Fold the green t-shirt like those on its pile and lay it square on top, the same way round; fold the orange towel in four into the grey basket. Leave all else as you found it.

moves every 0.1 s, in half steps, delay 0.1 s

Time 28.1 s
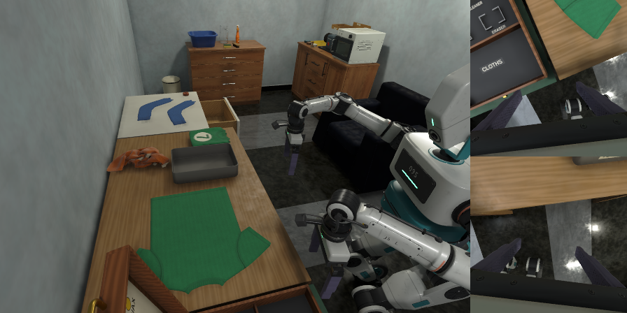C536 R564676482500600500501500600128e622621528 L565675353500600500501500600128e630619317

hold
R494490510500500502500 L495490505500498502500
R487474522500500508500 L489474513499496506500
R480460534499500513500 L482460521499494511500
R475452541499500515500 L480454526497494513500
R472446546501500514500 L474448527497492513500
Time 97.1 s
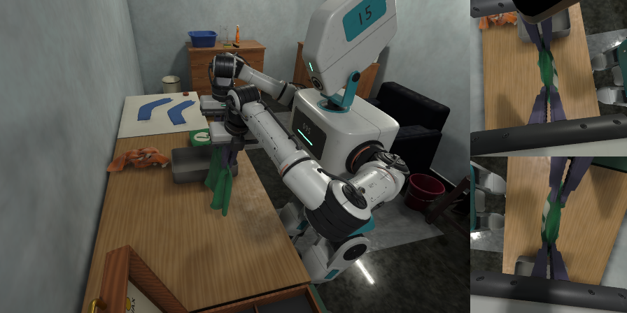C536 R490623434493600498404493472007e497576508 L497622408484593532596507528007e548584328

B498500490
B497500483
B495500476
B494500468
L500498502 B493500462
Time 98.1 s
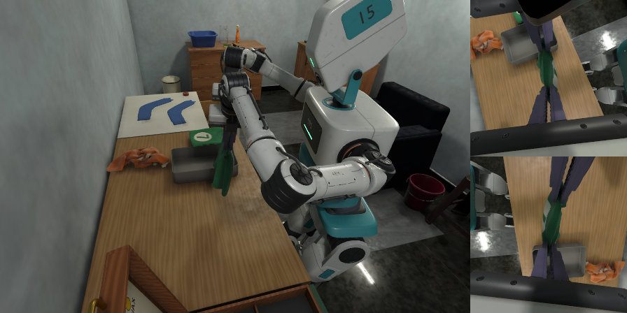C536 R498623462493600500400493497007e521576529 L497622435493593535600506503007e529584343

B488501431
B487501427
R500500502 B486501424
B486501422
B486501420
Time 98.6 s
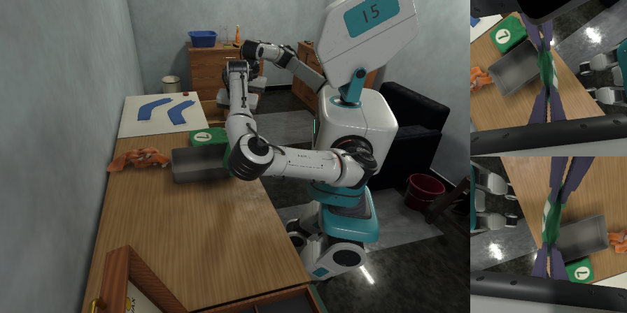C536 R514623490493600502403493525007e554576548 L506622463503594535597506475007e512584366

B485501418
B485501417
B485501418
L500500500 B486501419
R500500500502502500500 B486501420
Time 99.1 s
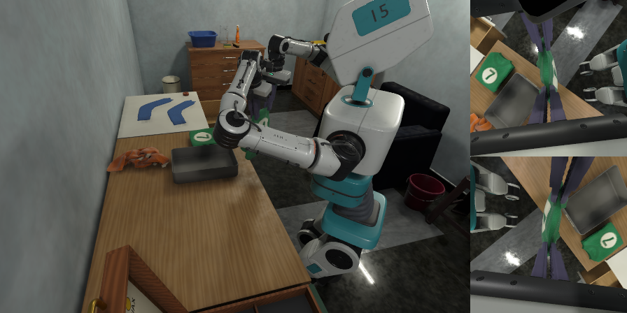C536 R541623514494600504416493554007e597576557 L526622491514594533584506446007e500584397

B486501421
B486501424
R500498498500500500500 B487501427
B487501431
R500500500 B488501435
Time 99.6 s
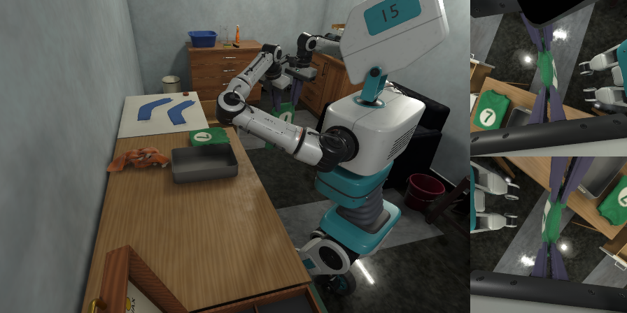C536 R572623528495600506436493576007e638576552 L550622511523594527565506424007e499584429

B489501440
R500500500 B490501445
B491500451
B493500456
B494500462
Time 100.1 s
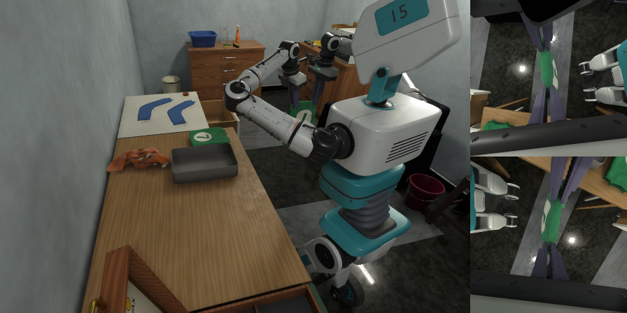C536 R596623532497600506453493588007e667576541 L571622520528594522547506412007e504584452

R498500500 L498500499 B494500469
B495500476
B497500483
R498500500 L498500500 B499500490
hold
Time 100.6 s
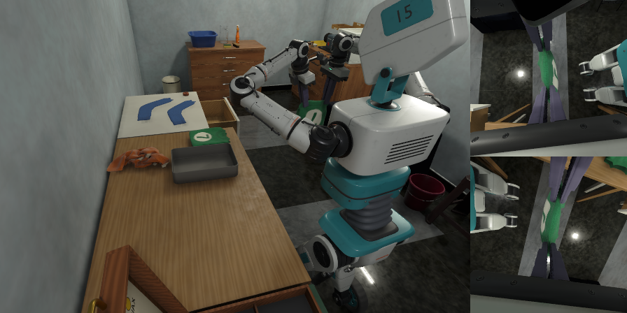C536 R607622532497600507462493592007e680576533 L582622522530593519538507408007e508584463

B506500500
B514500501
B523500500
B532500500
B540500500
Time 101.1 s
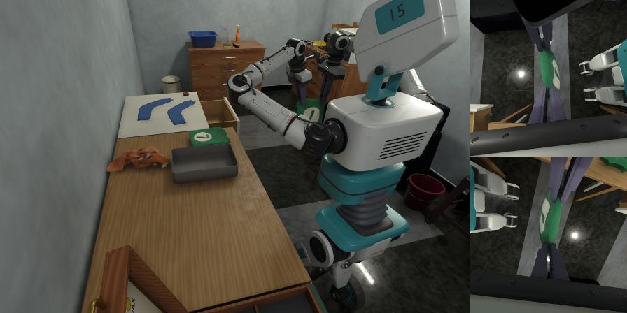C536 R604622539498600507462493592007e679576538 L579622529530593519538507408007e506584468

B547500500
B553500500
B558500500
B562500500
B565500500
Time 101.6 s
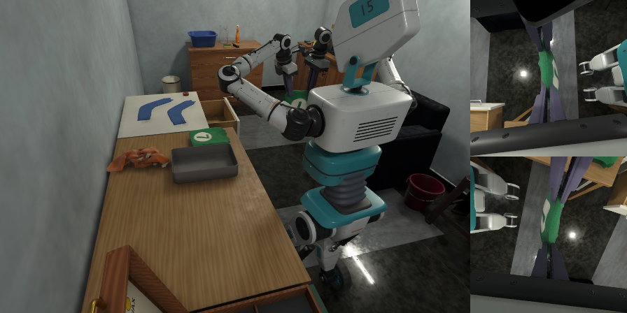C536 R594622566498600507462493592007e669576563 L568622556530593519538507408007e496584493

B567500500
B568500500
B568500500
B567500500
B564500500
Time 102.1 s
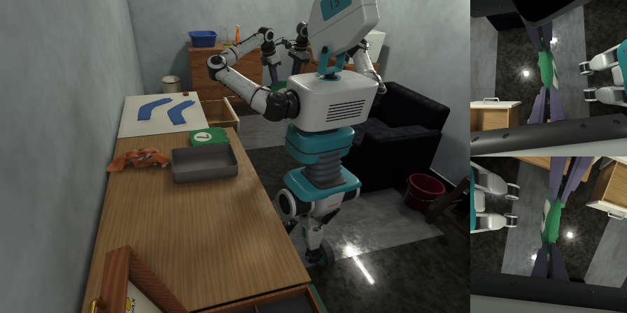C536 R580623601498600507462493592007e655576598 L554622591530593519538507408007e482584528

B560500500
B555501501
B549501501
B543500500
B536499500
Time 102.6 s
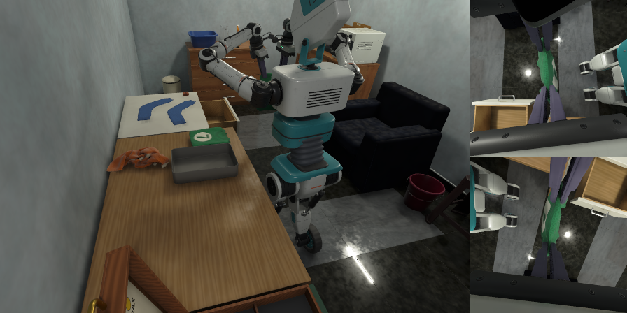C536 R568623630498600507462493592007e643576628 L542622620530593519538506408007e470584558

B528500500
B519500500
B510500500
B503500501
B500500506
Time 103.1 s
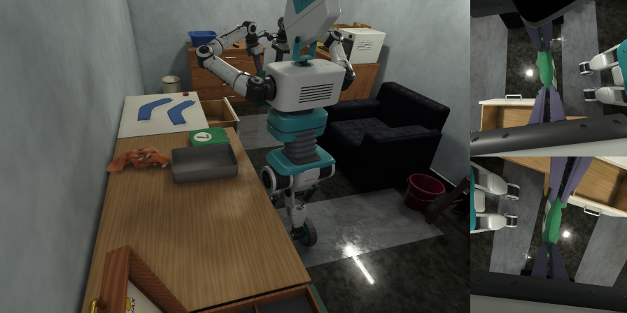C536 R564623640498600507462493592007e638576641 L538622631530593519538506408007e465584571

B501500513
B503500521
R498500500 L498500500 B504500528
R498500499500498500500 B505500535
B506500541
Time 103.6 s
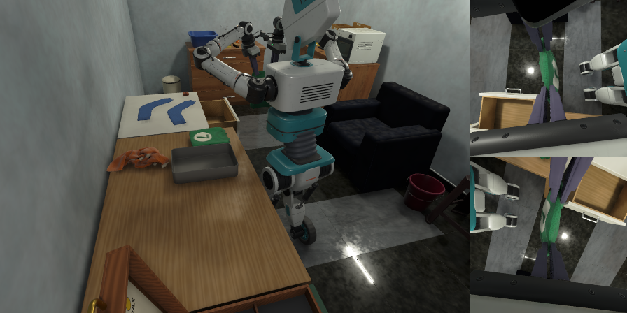C536 R556623639497600507455493589007e631576644 L531622628528593521545507411007e463584564

B506500548
L498500500 B507501554
B507501559
L498500499 B508500564
B508500568
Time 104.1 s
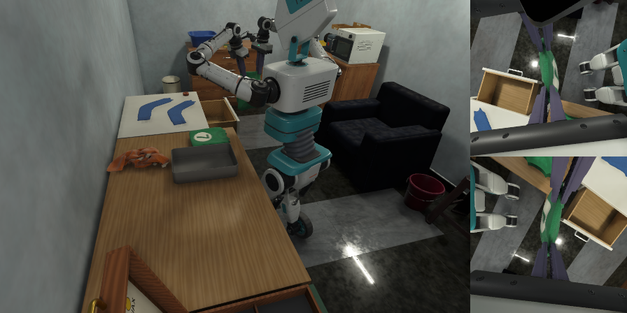C536 R533623634496600506438493578007e607576654 L511622618524593527562507422007e458584543

R500500500 B509501572
B510501575
B510501578
B510501580
B510501582
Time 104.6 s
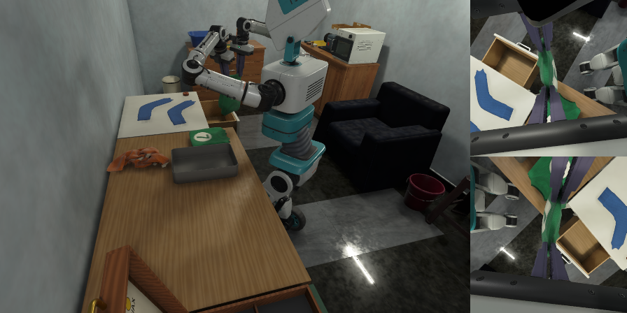C536 R504623620494600504418493557007e570576660 L488622598515593532582507443007e458584512

B510500582
L500500498498498500500 B510500582
R500500500 B510501581
B510501580
B510501578
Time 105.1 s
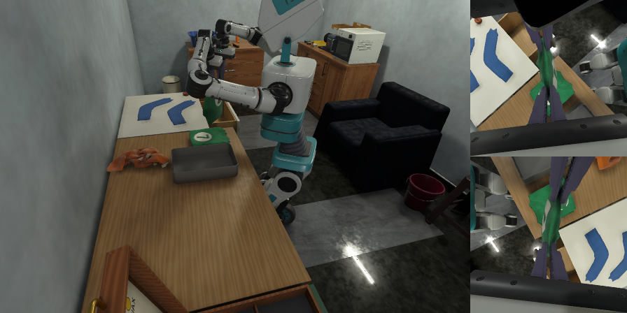C536 R479623596493600502404493529007e529576654 L471622570504594535596506471007e469584479

B509501575
B509501572
B508500568
B508500564
L500500502 B507500559
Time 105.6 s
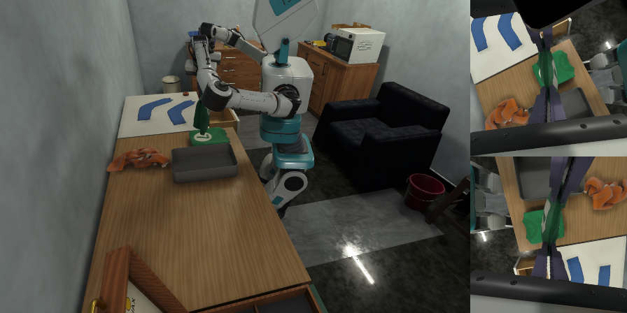C536 R464623568493600501400493501007e495576638 L463622541494594535600506499007e487584453

B507500553
R500500502 B506501547
B505501541
B504500534
L500498502 B503500527
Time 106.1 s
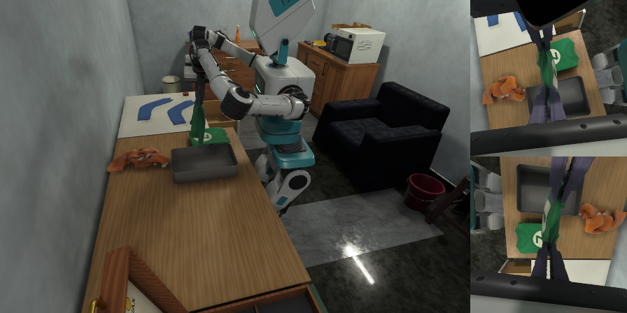C536 R458623548493600499402493482007e475576622 L462622521488594533598506518007e504584438

B502500521
B502500514
R500498502 L500500500
hold
hold
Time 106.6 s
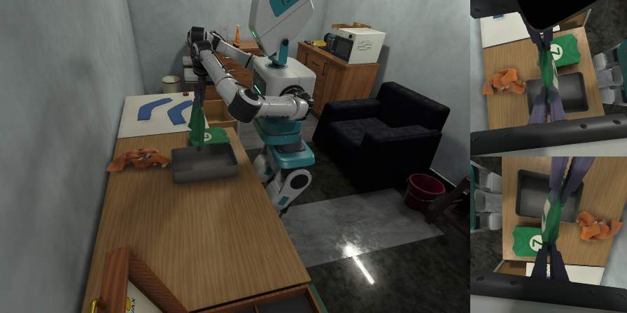C536 R457623542493600499403493477007e469576615 L463622516486594532597506523007e510584434

hold
L500500500
hold
hold
hold
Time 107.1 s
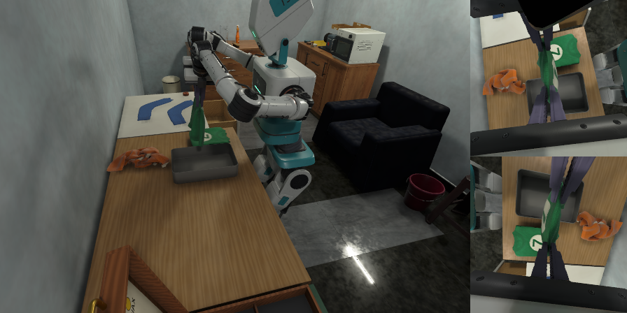C536 R457622543493600499403493477007e469576616 L463622516486594532597506523007e510584434

hold
hold
hold
hold
hold
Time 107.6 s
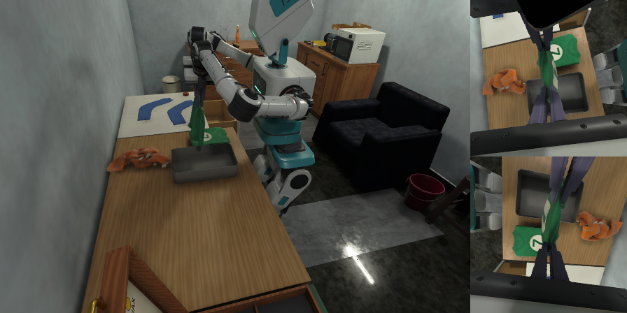C536 R457622543493600499403493477007e469576616 L463622516486594532597506523007e510584434

hold
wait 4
R504500526501498496500e510488524 L506500525501498496500
R510500551502498493500e516488548 L512500550502498493500
R516500566502498491500e516500556 L518500566502496491500
R519500569501496489500e516506558 L524500570501496489500
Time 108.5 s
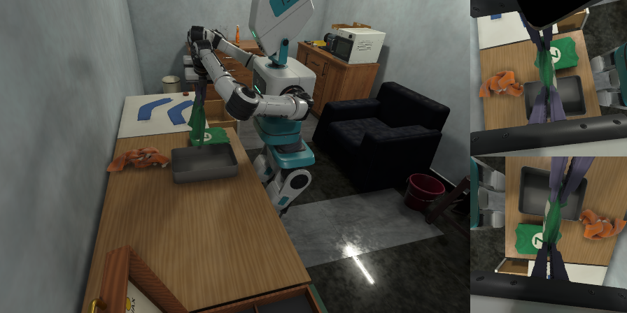C536 R458622548495600499403495476007e471574621 L464622521489594533597503524007e507583438

R524500572503496487500e523500560 L528500571503496489500
R531500575505496486500e527498561 L533500574503496487500
R537500573505496486500e524508556 L539500573505496486500
R540502570504496484500e521516552 L544502571505496486500
R545506565504496483500e523518550 L549506566504496484500
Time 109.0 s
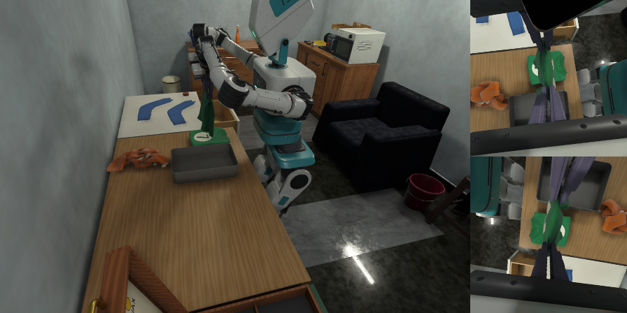C536 R466623568507600502404507473007e477576637 L473622541498594535596492527007e500580450

R550510562504496483500 L553510565504496483500
R554516561504496483500 L556514560504496483500
R555520556504496483500 L559518556504496483500
R556524550504496483500 L559522549504498484500
R554524544504498484500 L557524546504498484500e489508523
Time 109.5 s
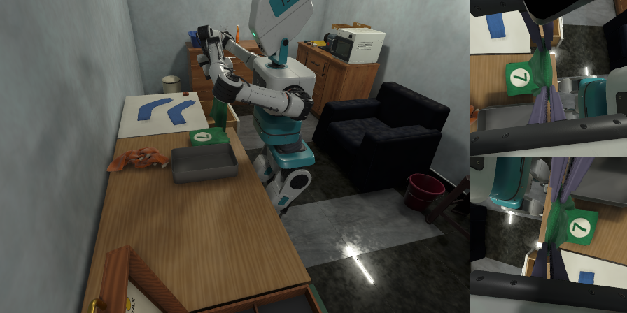C536 R479626583521598504407521470007e484582651 L486625557510592537593478530007e495581461

R552522537505498486500 L553522539503498487500
R546520530503498487500 L546518530501498489500
R527512516 L529510516502498493500
hold
hold
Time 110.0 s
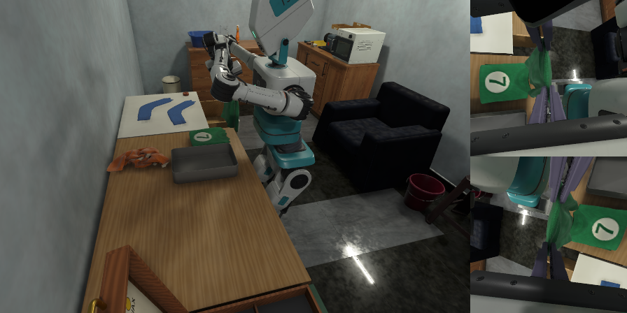C536 R493632594533594507411534469006e489588659 L501631568520589540588466532006e493582467

hold
hold
hold
R500500500
hold
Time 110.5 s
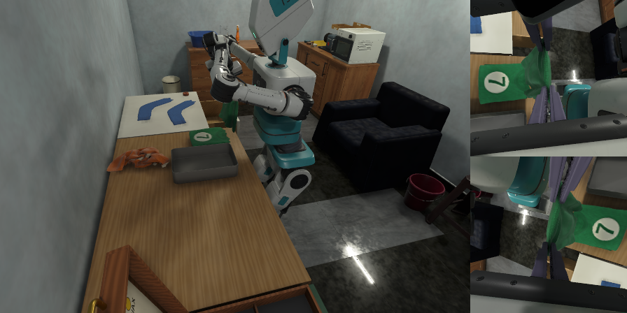C536 R493632594533594508411534469006e489588659 L501630568520589540588466532006e493583466

hold
hold
hold
hold
hold
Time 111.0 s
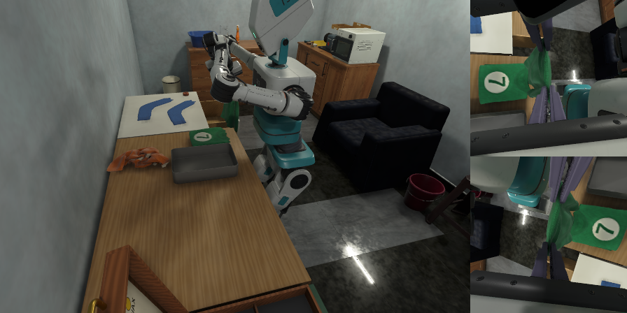C536 R493632594533594508411534469006e489588659 L501630568520589540588466532006e493583466

hold
hold
hold
hold
hold
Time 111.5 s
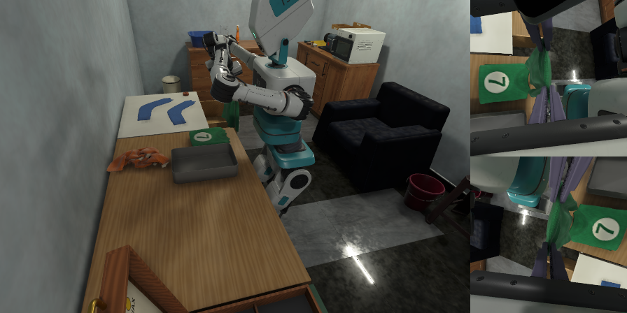C536 R493632594533594508411534469006e489588659 L501630568520589540588466532006e493583466

hold
hold
hold
hold
hold
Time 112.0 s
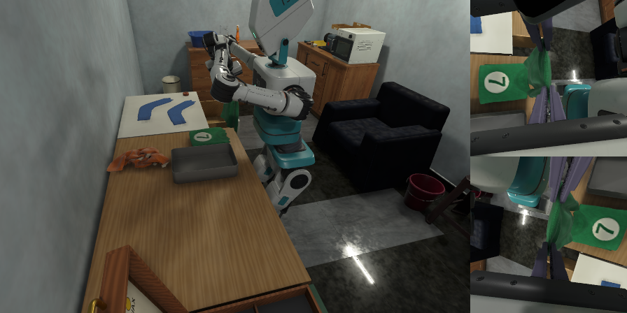C536 R493632594533594508411534469006e489588659 L501630568520589540588466532006e493583466

hold
R507516502 L504516501
R511530503 L509532504
R509536504 L511538503
R509538504 L509538502
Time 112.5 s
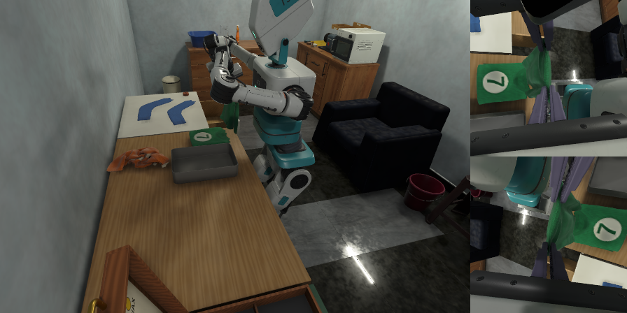C536 R494635594533594508411534469006e490589660 L502634568520589540588466532006e492584466

R507538502 L507538502
R504538501500498498500e503510503 L504538501500502498500
R502536501e503506503 L502536501e498512500
R498534500 L498534499
R487532497 L486530495
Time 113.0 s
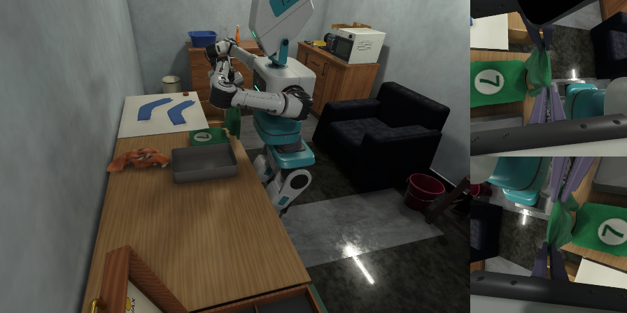C536 R495646595534594508412535468006e491593662 L503645569521589540588465531006e491589467

R473528492 L473528490
R462526487502500500500 L462526487
R455526484 L455526484
R453524485 L453524485500500498500
R455524486501500498500 L455524486501498496500
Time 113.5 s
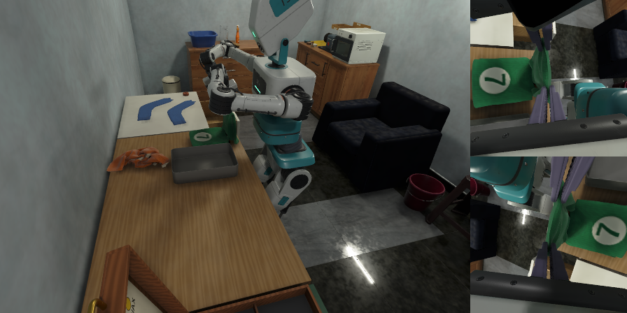C536 R488654592534594509412535469006e487595658 L495652566521589540588465531006e491595464

R455526486501500496500 L457526486501498496500
R455526486501500496500 L455526484501500496500
R458528488501500496500 L455528486501500496500e498520500
R458530488 L460530487501500496500e499516502
R460532487500500498500e479508472 L460530487501500498500
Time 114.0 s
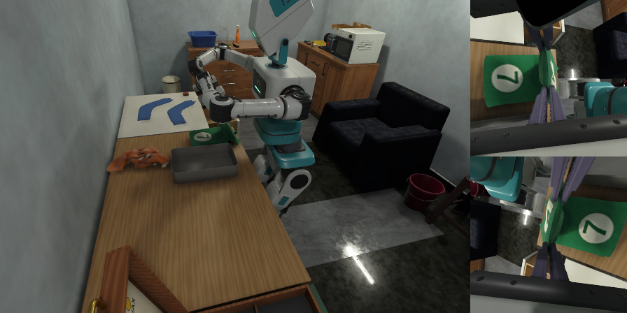C536 R475661589538592510414539469006e479598651 L483660562525588541587461531006e490602463

R460530487501500496500e479506472 L460530487501500498500
R459530485e478508470 L460530487501500498500
R462534487501500498500e481510472 L460534487501498496500
R462532489501500498500 L462532487
R462530489501500498500 L462532489500500498500
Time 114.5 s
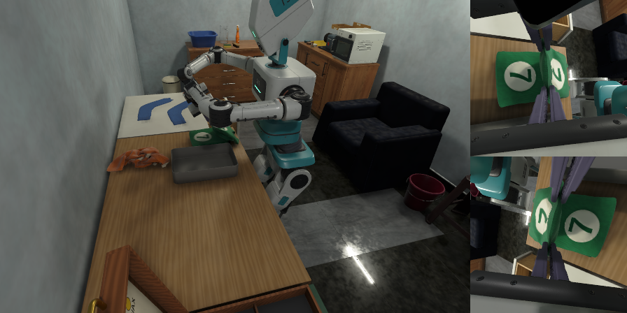C536 R464670585542590510415543469006e473600643 L472668559528586542585457530006e490608465

R464530488500500498500 L462530489500500498500
R464530488500500498500 L464530488500500498500
R464528488 L467528490501500498500
R467528490 L469528489
R469528491500500500500 L469526489
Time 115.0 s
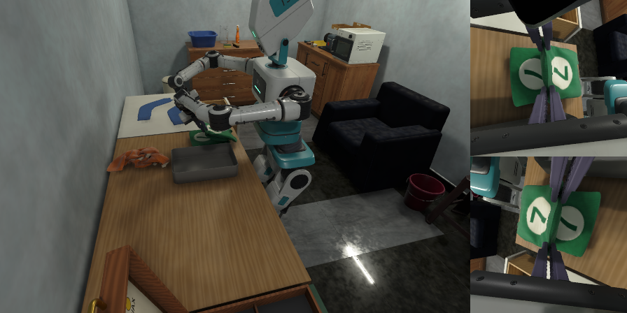C536 R454678582544589511416545470006e468605634 L462677556531585543584454530006e489614469

R471526491 L469526491
R473524490501500498500 L471526491500500498500
R475524492 L475524492
R478524493 L478522493500498498500
R480520495500500500500 L480520495
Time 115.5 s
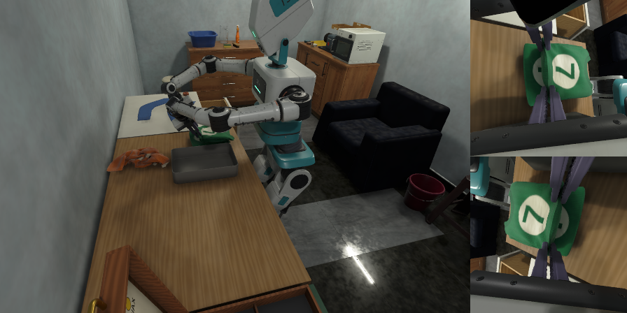C536 R446685579546588511417547470006e465609626 L454684553532584543583453530006e489618475

R487512497 L487512497
hold
hold
hold
R500500500 L500500498500500500500
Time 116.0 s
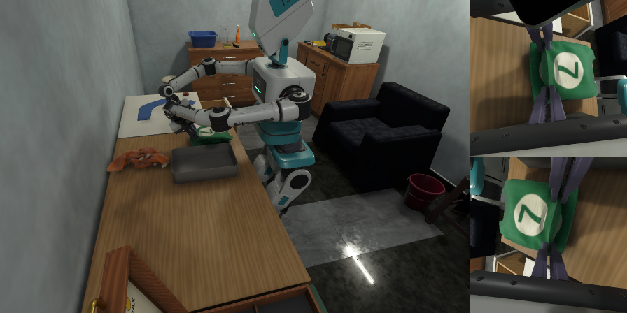C536 R444688579546588511417547470006e464611622 L451687552532584543583453530007e489620478

hold
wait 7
R495504497 L495502497
R489506497 L489506497
R486508495 L486508495501500498500
R488506495501500498512 L487506497501500498511
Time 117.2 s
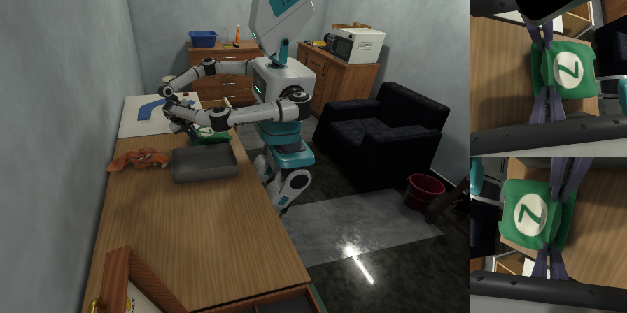C536 R442689578546588511417547470007e464612621 L450687552532584543583453530007e489620479

R493504498
L498502499500500500500
hold
R500500500498500500497
hold
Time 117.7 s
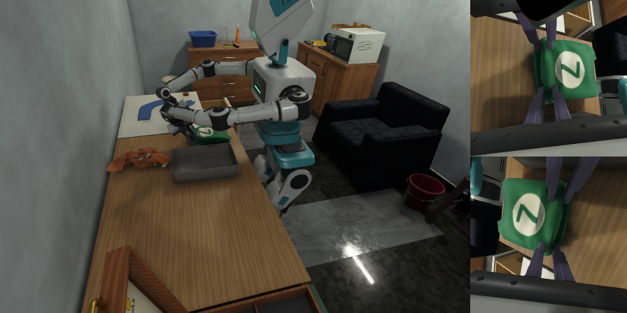C536 R441690578547587512418548470019e463613618 L448688551534583544582451530018e489621482

R500500500500500500500
R500500500500500500496
R500500500500500500509
hold
R500500500500500500515 L500498500500500500512
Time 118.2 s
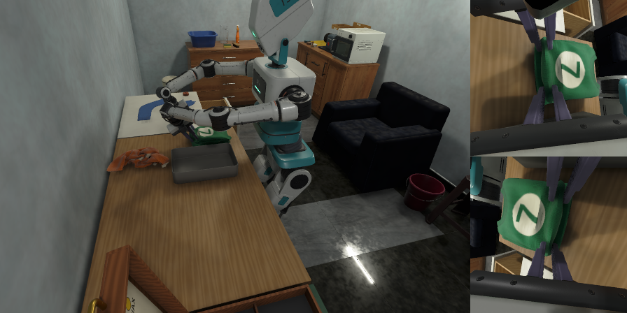C536 R441689578547588511418548470015e464613619 L448688551533584544582452530018e489621482

R498498499500500502500 L498498500
R496496499499500504504 L496496499499500504516
R491496498498500507500 L493496498498500507500
R489494497498500509500 L491496496498500509500
R484494496499500511500e499486504 L484494496499500511500
